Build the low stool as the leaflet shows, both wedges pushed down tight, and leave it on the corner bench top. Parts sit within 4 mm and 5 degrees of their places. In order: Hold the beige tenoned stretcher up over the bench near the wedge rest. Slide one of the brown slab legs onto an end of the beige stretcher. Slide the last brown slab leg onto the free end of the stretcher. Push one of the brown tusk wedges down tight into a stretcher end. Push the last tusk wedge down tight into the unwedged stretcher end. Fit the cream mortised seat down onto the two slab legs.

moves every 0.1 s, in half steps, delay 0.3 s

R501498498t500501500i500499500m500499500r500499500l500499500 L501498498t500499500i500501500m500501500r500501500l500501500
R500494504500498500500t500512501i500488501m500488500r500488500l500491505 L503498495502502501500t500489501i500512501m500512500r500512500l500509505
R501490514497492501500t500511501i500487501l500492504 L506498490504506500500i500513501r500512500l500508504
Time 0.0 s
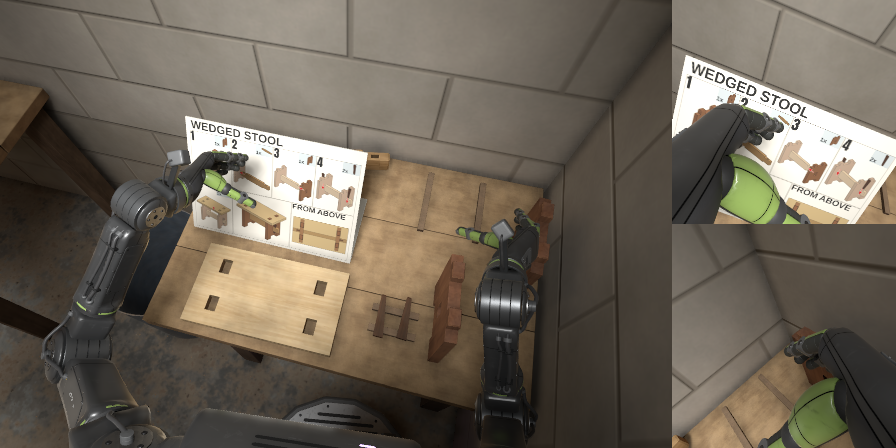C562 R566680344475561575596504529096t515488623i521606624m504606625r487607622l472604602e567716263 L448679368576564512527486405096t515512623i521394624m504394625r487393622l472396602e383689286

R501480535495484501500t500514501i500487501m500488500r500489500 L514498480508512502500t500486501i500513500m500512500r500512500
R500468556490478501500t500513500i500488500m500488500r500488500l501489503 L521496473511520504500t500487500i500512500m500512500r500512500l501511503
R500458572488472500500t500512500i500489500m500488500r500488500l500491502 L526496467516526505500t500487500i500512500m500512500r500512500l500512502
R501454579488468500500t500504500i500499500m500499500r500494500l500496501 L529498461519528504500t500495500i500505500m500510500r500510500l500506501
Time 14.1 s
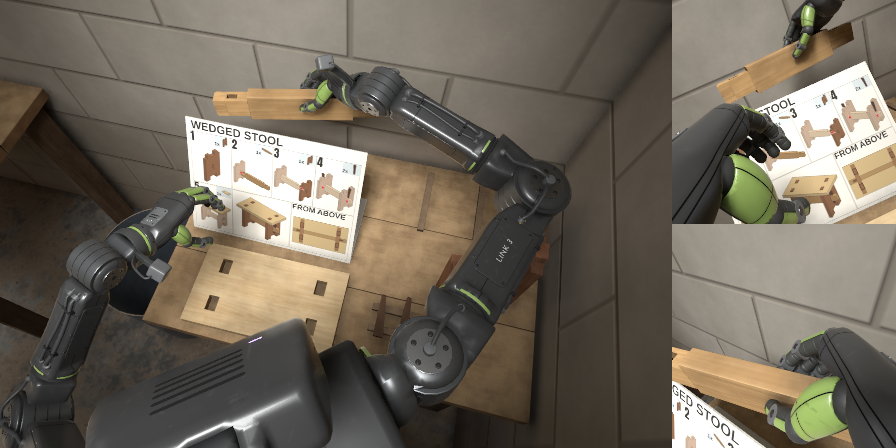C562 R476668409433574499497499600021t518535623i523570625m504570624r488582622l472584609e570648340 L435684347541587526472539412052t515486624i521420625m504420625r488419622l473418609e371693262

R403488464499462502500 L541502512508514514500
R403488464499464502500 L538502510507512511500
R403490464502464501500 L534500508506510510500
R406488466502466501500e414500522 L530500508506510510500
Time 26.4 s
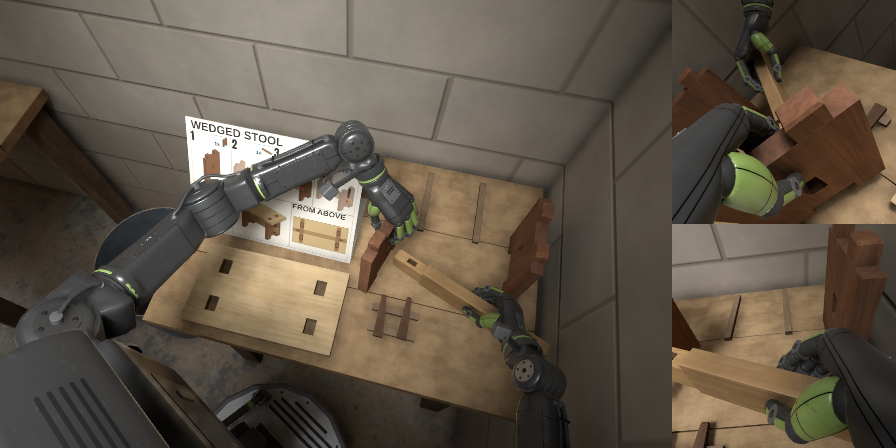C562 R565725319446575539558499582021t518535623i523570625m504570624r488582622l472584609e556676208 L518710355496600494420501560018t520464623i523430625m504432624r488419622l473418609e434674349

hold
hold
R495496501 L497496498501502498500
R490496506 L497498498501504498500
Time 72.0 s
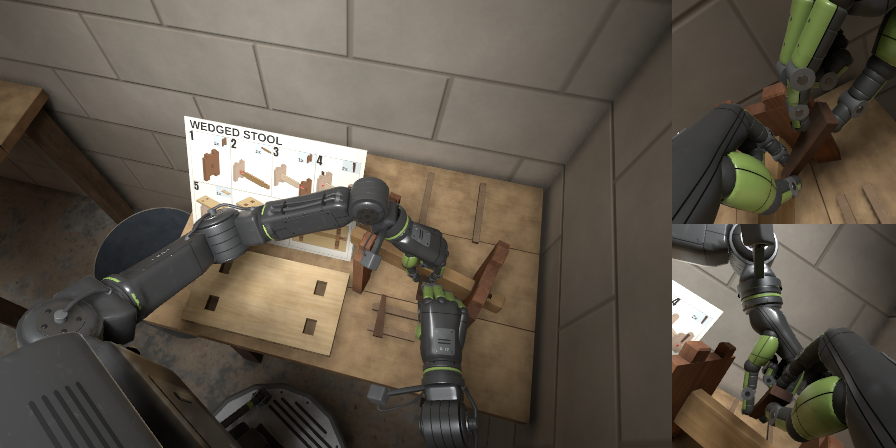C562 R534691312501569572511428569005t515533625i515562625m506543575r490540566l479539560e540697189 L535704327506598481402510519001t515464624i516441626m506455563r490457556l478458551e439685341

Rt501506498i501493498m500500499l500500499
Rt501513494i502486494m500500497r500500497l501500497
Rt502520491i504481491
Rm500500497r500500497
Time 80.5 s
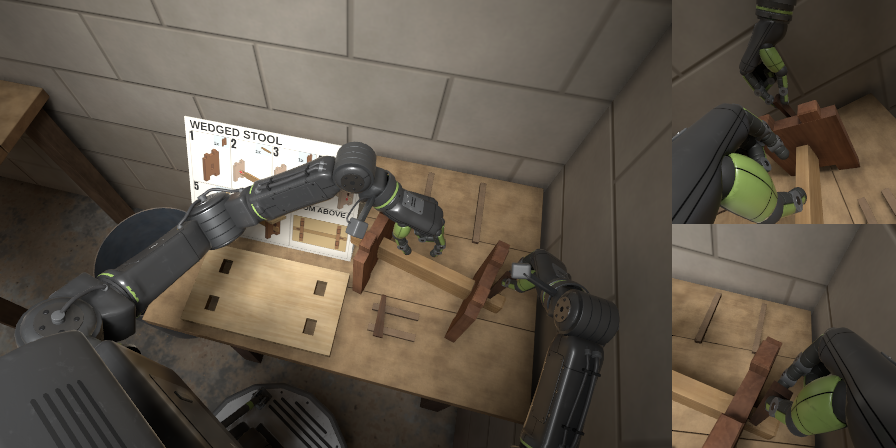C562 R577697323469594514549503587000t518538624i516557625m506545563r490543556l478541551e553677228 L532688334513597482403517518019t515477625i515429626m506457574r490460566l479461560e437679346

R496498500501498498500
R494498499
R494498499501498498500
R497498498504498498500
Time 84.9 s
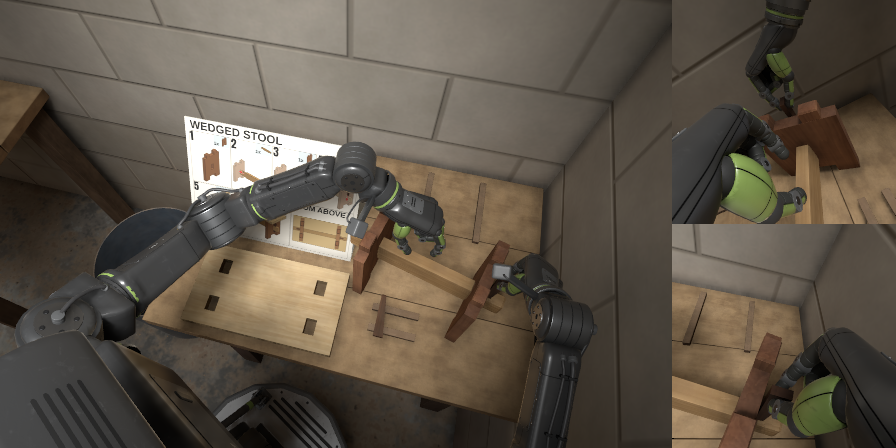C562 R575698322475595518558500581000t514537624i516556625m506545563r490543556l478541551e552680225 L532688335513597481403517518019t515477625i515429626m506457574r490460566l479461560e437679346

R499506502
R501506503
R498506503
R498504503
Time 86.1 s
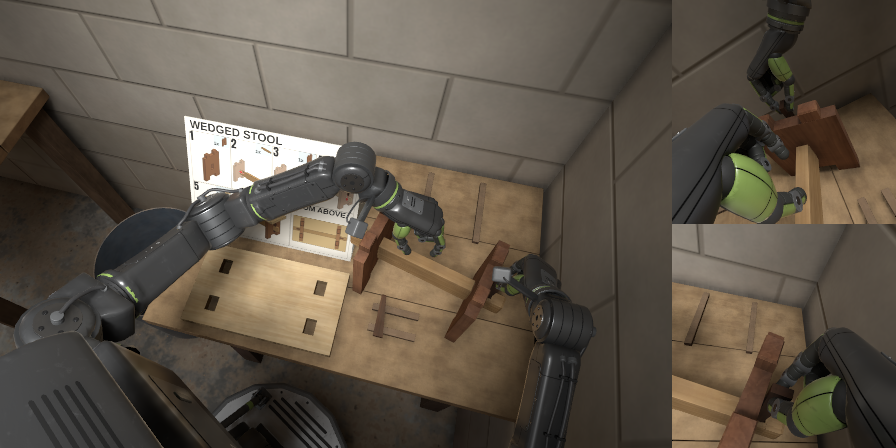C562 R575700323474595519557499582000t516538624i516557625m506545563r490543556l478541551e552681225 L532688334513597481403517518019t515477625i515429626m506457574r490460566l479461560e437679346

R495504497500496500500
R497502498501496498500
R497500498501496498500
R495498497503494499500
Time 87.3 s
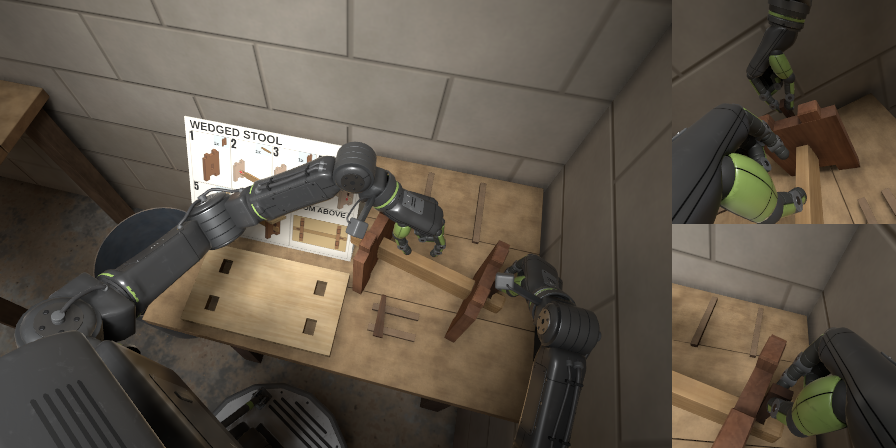C562 R575699322474594520551496586000t516538624i516557625m506545563r490543556l478541551e552681224 L532688334513597482403517518019t515477625i515429626m506457574r490460566l479461560e437679346

R500500500502496497500
R499502502
R499504502
R497506501
R497506498
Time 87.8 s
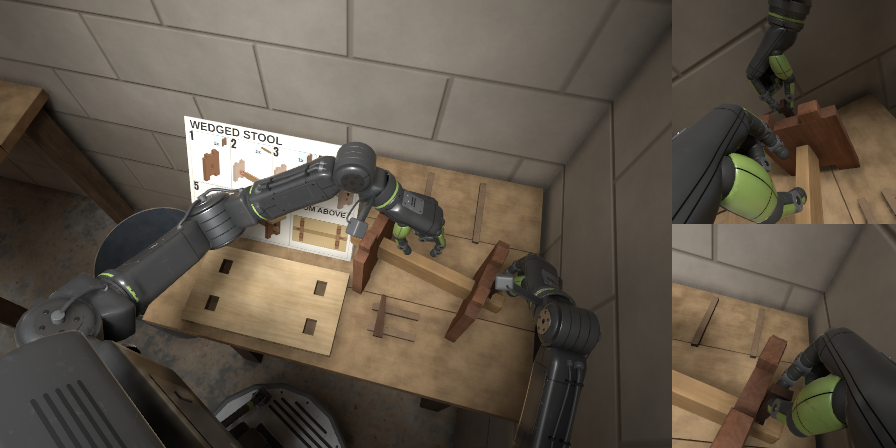C562 R575700323474595520550495587000t516538624i516557625m506545563r490543556l478541551e552681224 L532688335513597481403517518019t515477625i515429626m506457574r490460566l479461560e437679346

hold
R497500498
hold
hold
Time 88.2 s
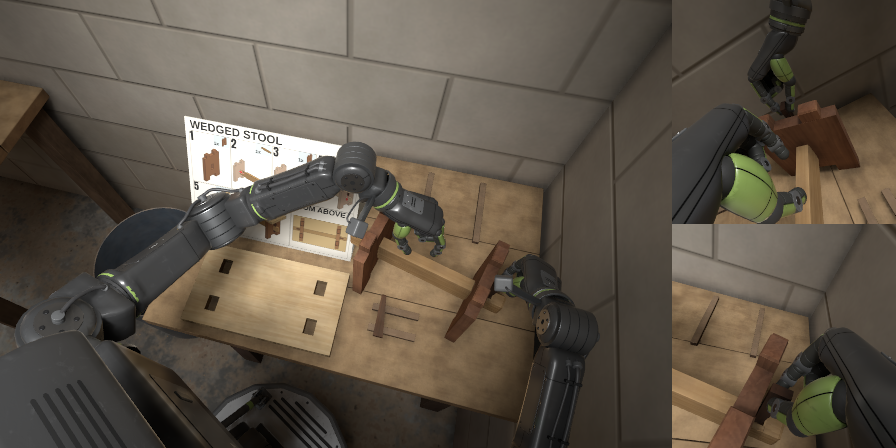C562 R575701323474595520549495587000t516538624i516557625m506545563r490543556l478541551e552682224 L532688335513597481403517518019t515477625i515429626m506457574r490460566l479461560e437679346

R496504500t502523491i504477490
R496512500499500497500t504531485i507469483
R493522500t504532484i506468482
R491528499499498497500t504533483i506467481
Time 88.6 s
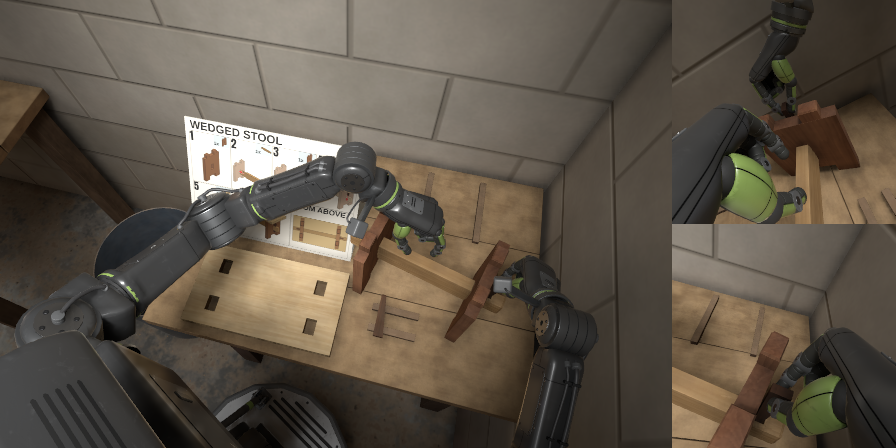C562 R575702323475595520549495587000t516538624i516557625m506545563r490543556l478541551e552682224 L532688335513597481403517518019t515477625i515429626m506457574r490460566l479461560e437679346

R493530500
R493528500
R494526499
R496524500
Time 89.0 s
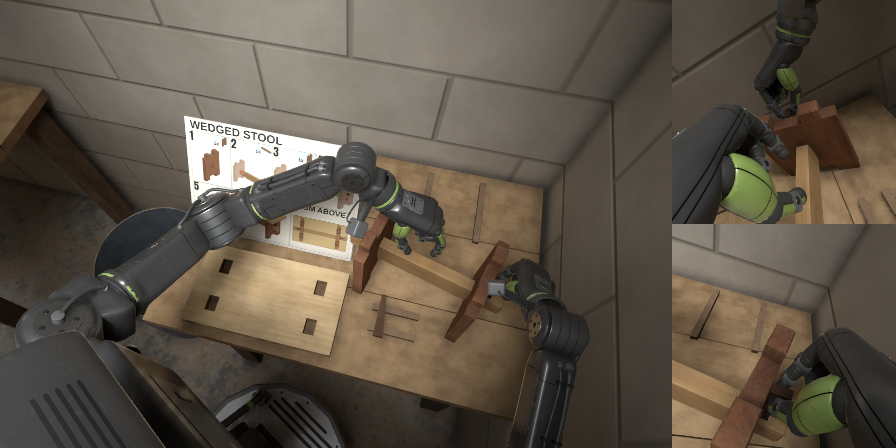C562 R575707323476595519549495587000t515538624i516557625m506545563r490543556l478541551e551684223 L532688335513597481403517518019t515477625i515429626m506457574r490460566l479461560e437679346

R497522498502500501500
R497522498e498504499
R497520498
R497516501499500502500
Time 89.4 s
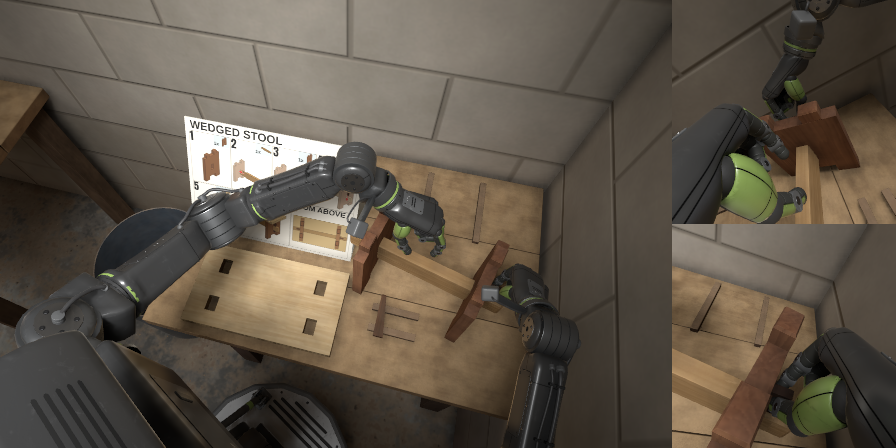C562 R574713323476595519549494587000t515539624i516557625m506545563r490543556l478541551e549687222 L532688334513597481403517518019t515477625i515429626m506457574r490460566l479461560e437679346

R496512500
R495508501500500500500
hold
hold
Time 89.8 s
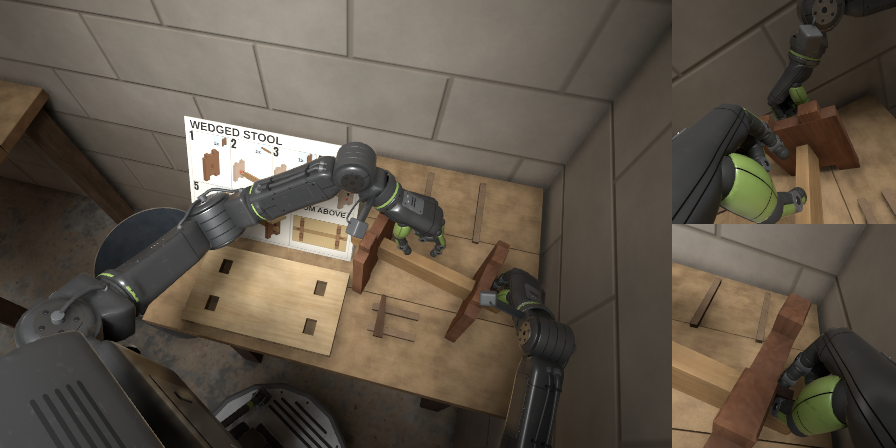C562 R575717323475595520549494587000t515539624i516557625m506545563r490543556l478541551e549688222 L532688334513597482403517518019t515477625i515429626m506457574r490460566l479461560e437679346

R496502500
hold
Rt503525489i505474487
R498498499t501509497i502491497
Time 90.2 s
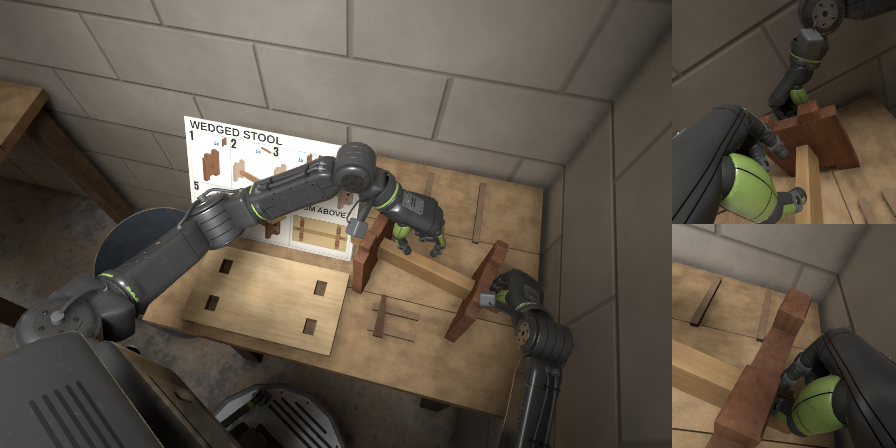C562 R574718323475595520549494587000t516538624i516557625m506545563r490543556l478541551e549688222 L532688334513597482403517518019t515477625i515429626m506457574r490460566l479461560e437679346

R498496499t500499500i500501500
Rt500497500i500503500
Rt500495500i499504500
Rt500486500i499513500m500498503r500498504l500500503
R500494500t499488500i499511500m500499503r500499503l500499503
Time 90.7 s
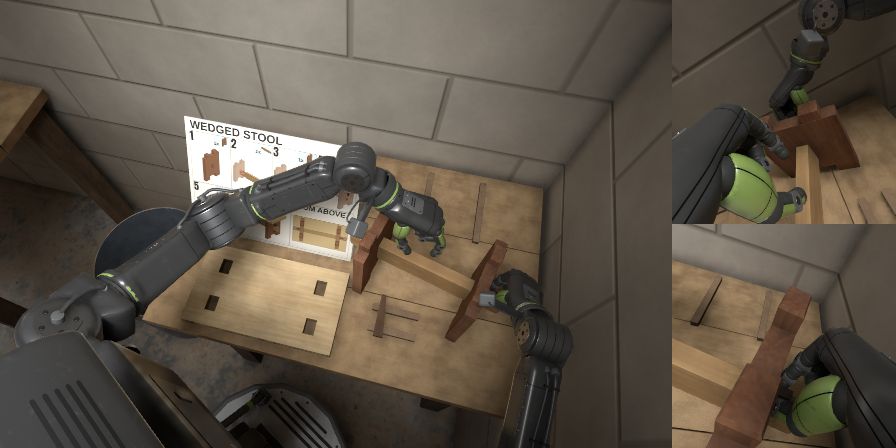C562 R574718323475595520549494587000t516537624i517558626m506545563r490543556l478541551e549688222 L532688335513597481403517518019t515477625i515429626m506457574r490460566l479461560e437679346

R505486496t499492500i499506500m500499507r500498507l501498506
R509476492t499498500m500499507
R517468487m500500506r500500504l500500503
R520464486m500500502r500500502l500500502
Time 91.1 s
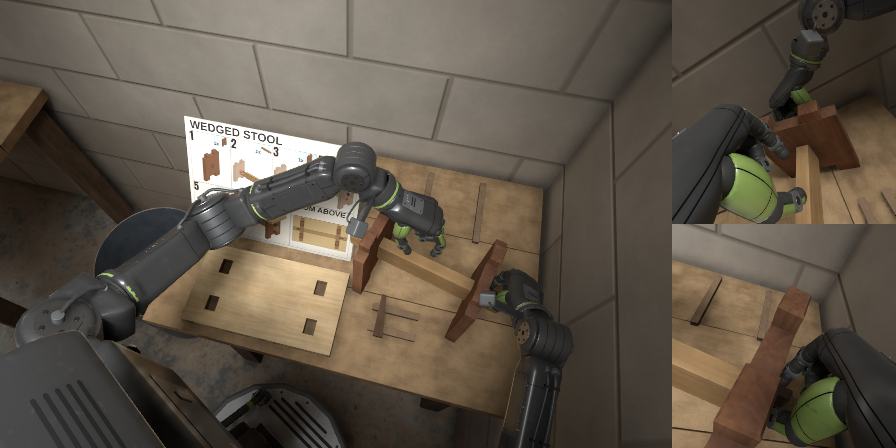C562 R575718323475595520549494587015t516526624i515569626m506544565r490541559l478541553e549688222 L532688335513597481403517518019t515477625i515429626m506457574r490460566l479461560e437679346

R517468487m500500502r500500502
R509476492m500500502
R502488497l501500501
Rr500500501
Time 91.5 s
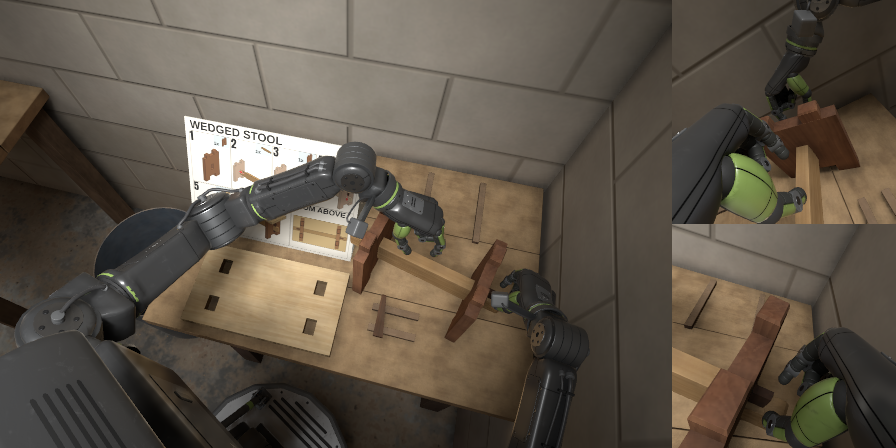C562 R578713320475595520549494587018t515524624i515570626m507543572r490541564l478540558e550685221 L532688334513597481403517518019t515477625i515429626m506457574r490460566l479461560e437679346

hold
hold
R495486497502496497500t500499500i500502500 L496498500498496499500t500501500
R489470496506492494500 L495498501493492496500e489506503
R483448493508486491500i500501500 L493496500489488491500
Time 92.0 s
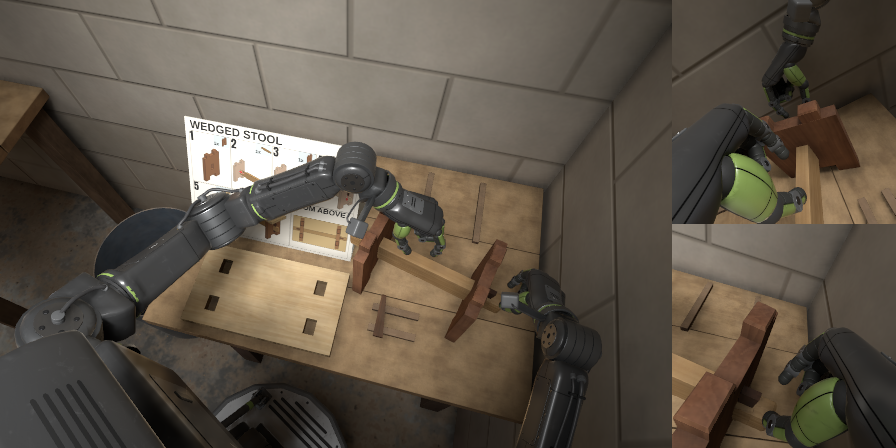C562 R580710319475595520549494587018t515524624i515570626m507543574r490540566l479539559e551684220 L532688335513597481403517518019t515477625i515429626m506457574r490460566l479461560e437679346

R477430491509480484500 L491496499484482488500
R472416488511476481500 L488496500480476486500
R468412488511472481500 L487496502479474485500
R461426487511472481500 L488496500479476485500
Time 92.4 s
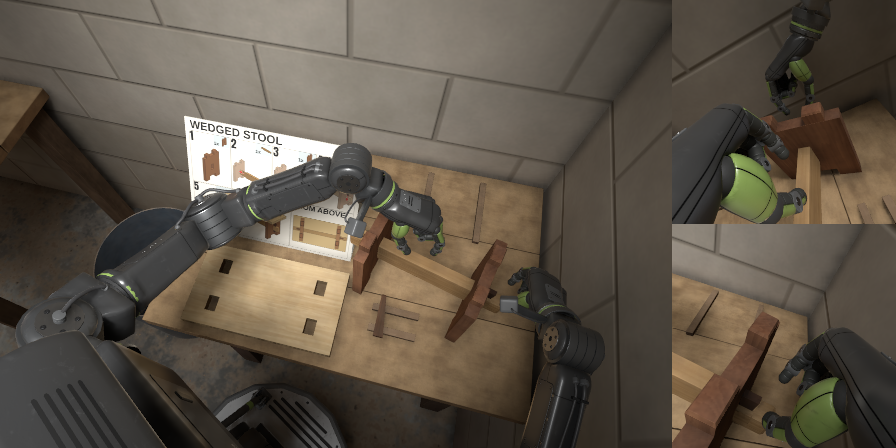C562 R578704319478595522543489590019t515523624i515571626m507543574r490540566l479539559e552683219 L532688335517596478403520512020t515478625i515429626m506457574r490460566l479461560e434681346

R454444487511472481500 L490496501477474484500
R445468487509470480500 L491496499477474484500
R436488486507470481500 L489496498479474485500
R426510487507470481500 L488496500479474485500
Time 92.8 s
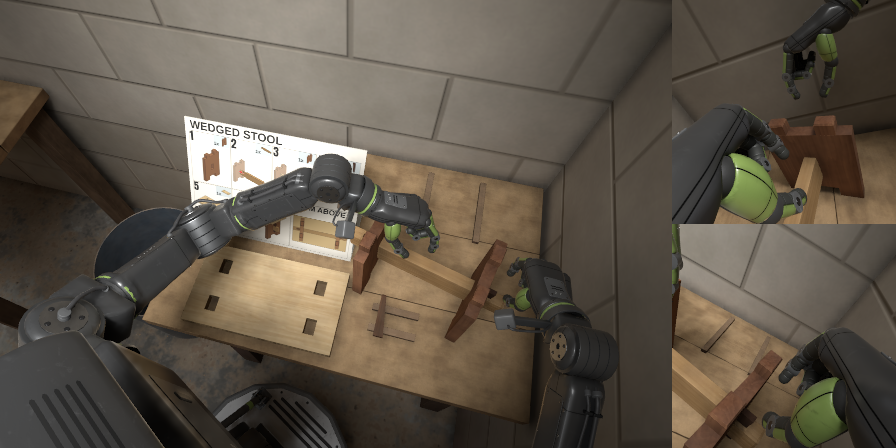C562 R572687316487596527523477595019t515523624i515571626m507543574r490540566l479539559e554679215 L531687334532589468405531490020t515478625i515429626m506457574r490460566l479461560e427689345

R421526489505470480500 L488496500477474484500
R417538487504470481500 L489498498477476484500
R416542486504470481500 L489498498479476485500
R416544486505468480500 L488498500479474485500
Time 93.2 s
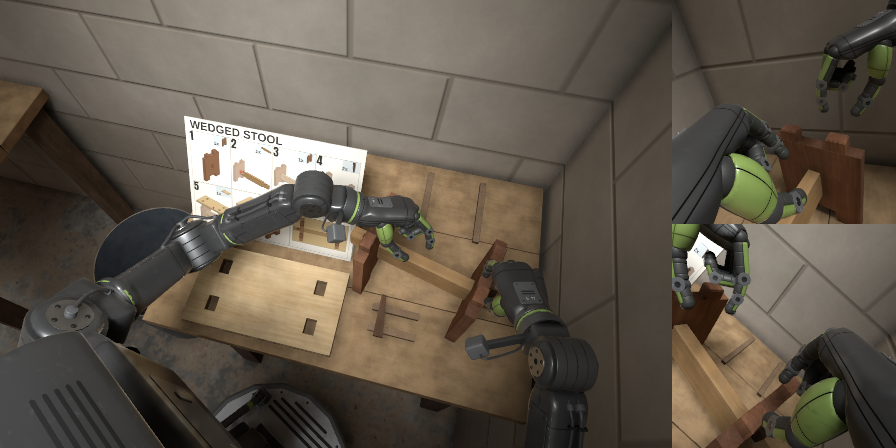C562 R559684314496595530497469595019t515523624i515571626m507543574r490540566l479539559e554680210 L530686334549578462414537466020t515478625i515429626m506457574r490460566l479461560e421698340

R419542488504468481500 L486496504478474483500
R423544490501468482500 L482498508478476483500
R432544493501470482500 L478500510478478483500
R439546497501468482500 L474500517476478481500
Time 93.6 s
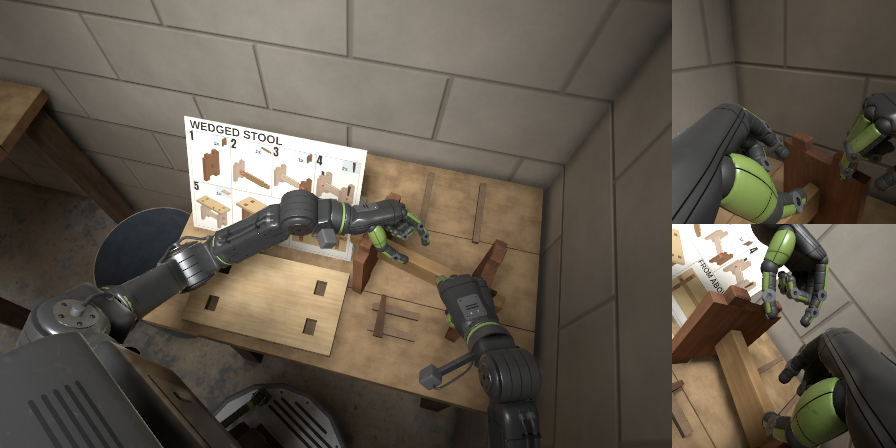C562 R542693311504594533470469590019t515523624i515571626m507543574r490540566l479539559e551686206 L528685334565565461427539444020t515478625i515429626m506457574r490460566l479461560e417707332

R445548498500466484500 L471500522477478480500e474528457
R456548500499466486500 L467500525477480480500e465522468
R463550504496466486500 L463500527477480480500e469522461
R473548507495466488500 L460502533478480478500
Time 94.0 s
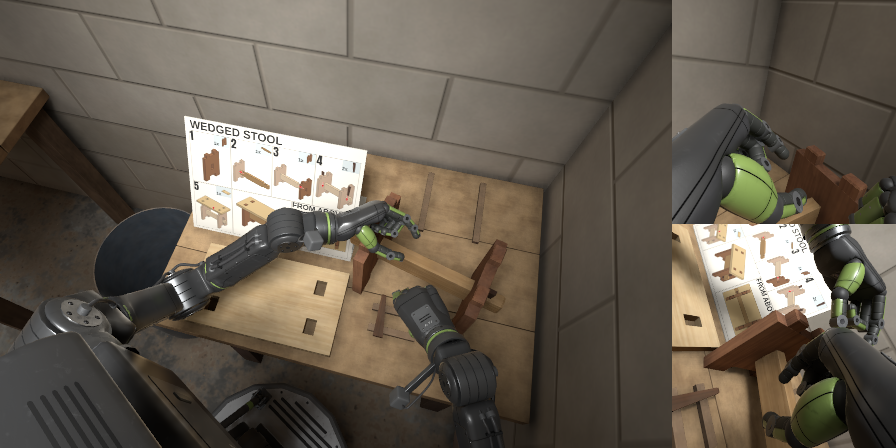C562 R527704310509593536446475580019t515523624i515571626m507543574r490540566l479539559e548690205 L524685337580548464444536426020t515478625i515429626m506457574r490460566l479461560e413716321

R479548509494466490500 L456504537476482477500e467518460
R487550511493466489500 L453504542477482475500e459512474
R490550513493466489500 L452502544479482476500e465510473
R493550512493466492500 L448502546477484475500
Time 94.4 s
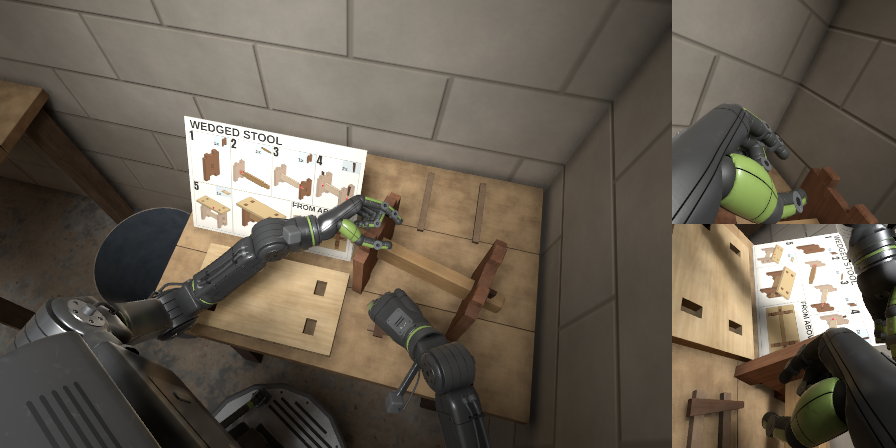C562 R519715311509593536425483564019t515523624i515571626m507543574r490540566l479539559e547692209 L517684344591529471462530413020t515478625i515429626m506457574r490460566l479461560e406721312

R494546510493468492500 L448502546478484474500
R495538509493472492500 L451504545478484474500
R496528507495478493500 L453502542479484476500
R497520505498486496500 L458502536483486481500
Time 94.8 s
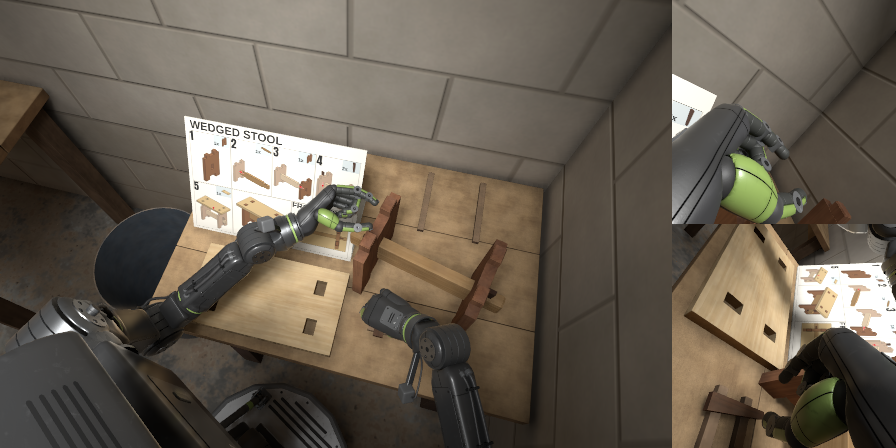C562 R517726313508594533410492543019t515523624i515571626m507543574r490540566l479539559e545694217 L507685354598508480478520404020t515478625i515429626m506457574r490460566l479461560e398723305

R498512503498492496500 L468502528486490485500
R497504501499496497500 L480498518490494490500
L486498513495496493500
L493498505498496496500
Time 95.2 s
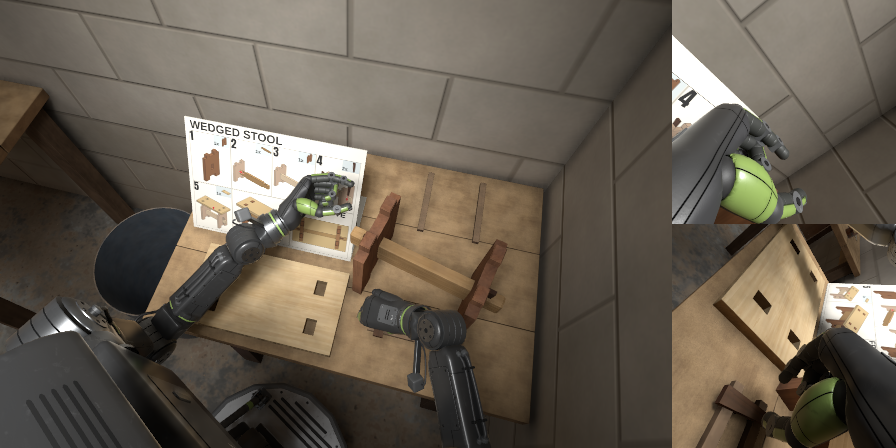C562 R517734315507595531404498527019t515523624i515571626m507543574r490540566l479539559e544694224 L497685364599488491492508401020t515478625i515429626m506457574r490460566l479461560e396725298

hold
L499498497500500500500
hold
hold
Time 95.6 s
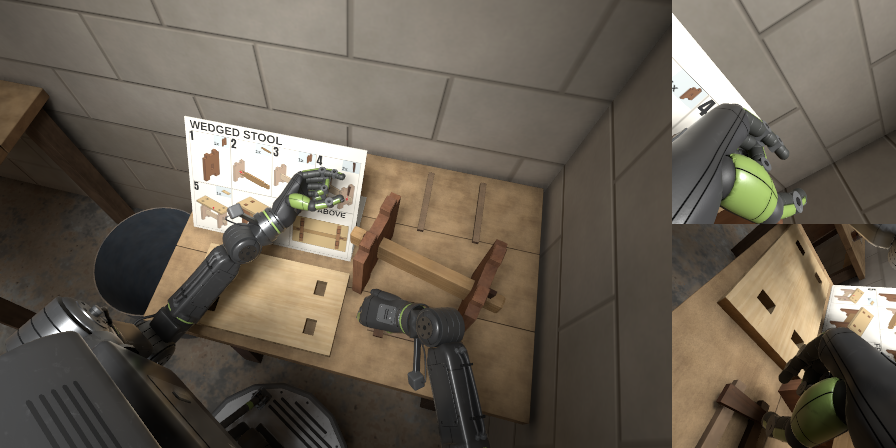C562 R516735316507595530403499525019t515523624i515571626m507543574r490540566l479539559e544694225 L493685367598482496496503400020t515478625i515429626m506457574r490460566l479461560e396725296

hold
hold
R501498498 L500496496
R502498497
hold
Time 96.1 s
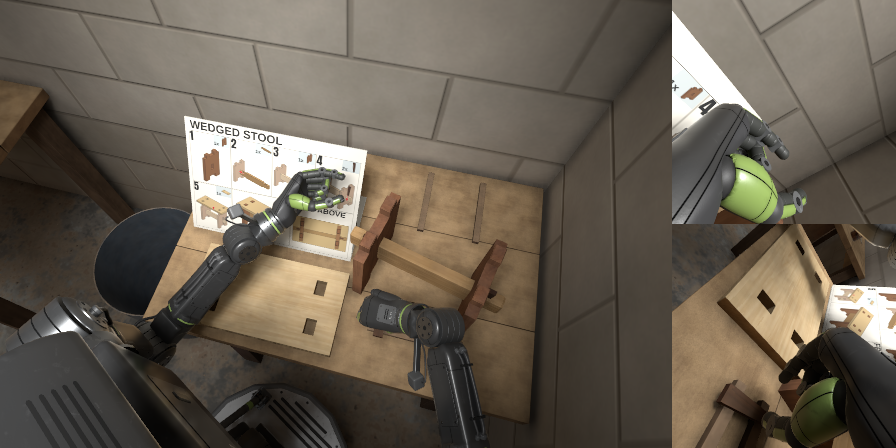C562 R516735316507595530403499525019t515523624i515571626m507543574r490540566l479539559e544694225 L493685367598482496497503400020t515478625i515429626m506457574r490460566l479461560e396725296

hold
hold
R501510503
R503524506
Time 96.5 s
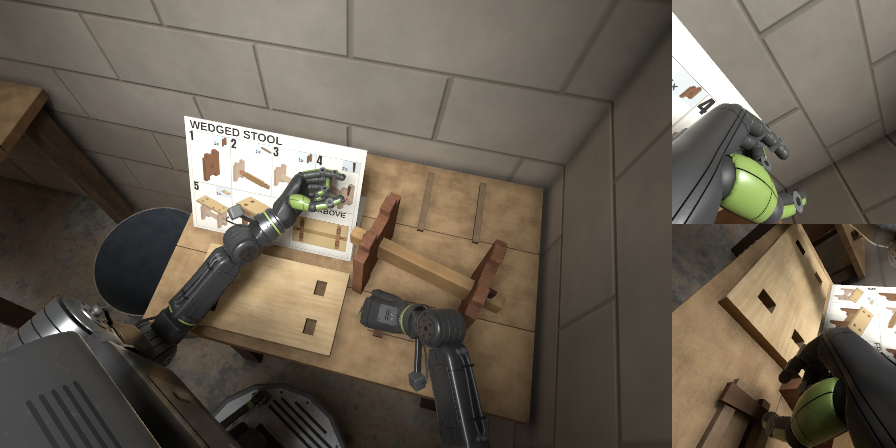C562 R517735315507595530403499525019t515523624i515571626m507543574r490540566l479539559e544694224 L494685367598482496496503400020t515478625i515429626m506457574r490460566l479461560e396725296

R505534507
R505540507
R504540509
R502534508
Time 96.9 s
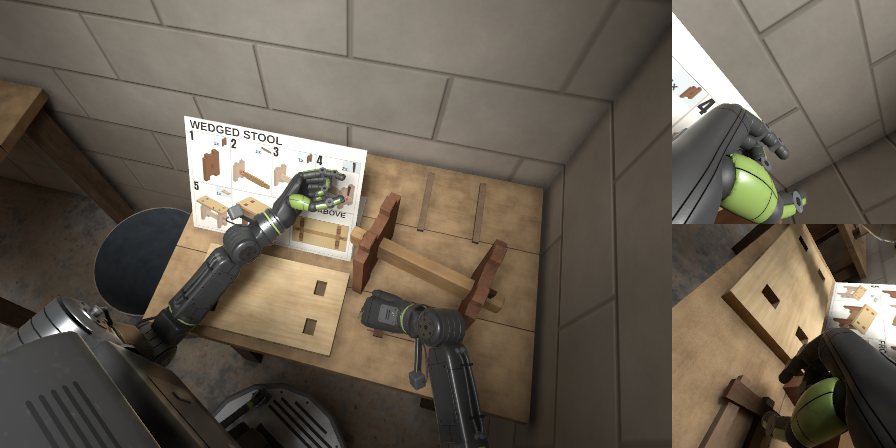C562 R518738316507595530403499526019t515523624i515571626m507543574r490540566l479539559e543695225 L494685367598482496496503400020t515478625i515429626m506457574r490460566l479461560e396725296

R500526507
R499520506
hold
hold
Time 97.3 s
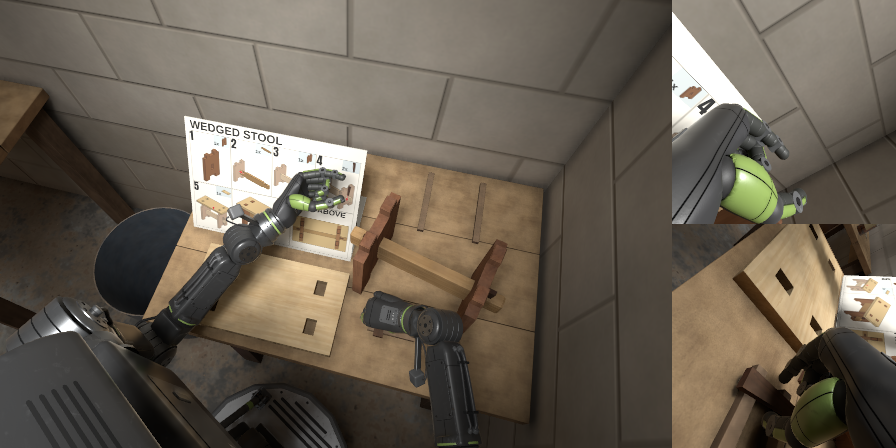C562 R519747318507595530403499525019t515523624i515571626m507543574r490540566l479539559e540698227 L494685367598482496497503400020t515478625i515429626m506457574r490460566l479461560e396725296

hold
R501498498
Rt500505500i500494500
hold
Rt500505500i500494500
